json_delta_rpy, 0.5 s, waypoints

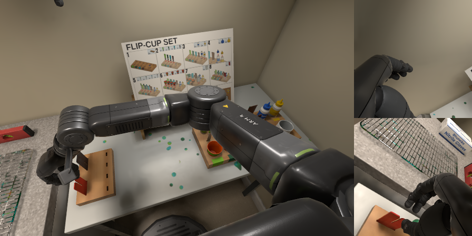R 326 231 134, -1 0 -100, 3 100 0, 18, tips 15 30 125, 24 63 126, 6 63 125, -10 40 67, -21 40 60. L 582 94 513, 0 0 -100, -100 0 0, 96, tips 15 12 123, 21 -106 124, 4 -106 125, -13 -107 122, -28 -104 102. Base. Head -17 50. Camera 71 -21 617, 61 -19 -77, -29 -96 0

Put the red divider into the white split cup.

{"right": {"position": {"x": 0.1, "y": -0.7, "z": -36.4}, "rotation": {"roll": -0.2, "pitch": -0.4, "yaw": 0.0}, "thumb": {"thumb_x": -0.1, "thumb_y": 0.6, "thumb_z": -0.5}, "index": {"index_x": 0.5, "index_y": 0.0, "index_z": 0.5}, "middle": {"middle_x": -0.2, "middle_y": 0.3, "middle_z": 0.5}, "ring": {"ring_x": -0.5, "ring_y": 0.0, "ring_z": -0.1}, "little": {"little_x": 0.2, "little_y": 0.0, "little_z": -0.5}}, "left": {"position": {"x": 0.0, "y": 0.1, "z": 0.0}}, "base": {"forward": 0.1, "left": 0.0, "turn_left": 0.0}, "head": {"pan": 0.0, "tilt": -0.1}}
